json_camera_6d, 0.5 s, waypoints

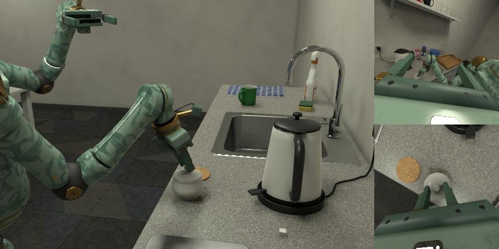R -2 107 972, 36 80 48, 49 28 -83, 32. L -271 -302 1055, 58 32 -75, -82 20 -55, 110. Camera 513, -1 -95 -32
{"right": {"position": [-0.002, 0.107, 0.972], "rotation": [0.795, -0.536, 0.285, 0.486, 0.282, -0.827], "gripper": 0.032}, "left": {"position": [-0.271, -0.302, 1.055], "rotation": [0.029, -0.926, -0.376, -0.815, 0.196, -0.545], "gripper": 0.110}}

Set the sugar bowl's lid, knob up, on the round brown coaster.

{"right": {"position": [-0.001, 0.112, 0.975], "rotation": [0.795, -0.536, 0.285, 0.487, 0.282, -0.827], "gripper": 0.032}, "left": {"position": [-0.272, -0.302, 1.055], "rotation": [0.028, -0.926, -0.376, -0.815, 0.197, -0.544], "gripper": 0.110}}
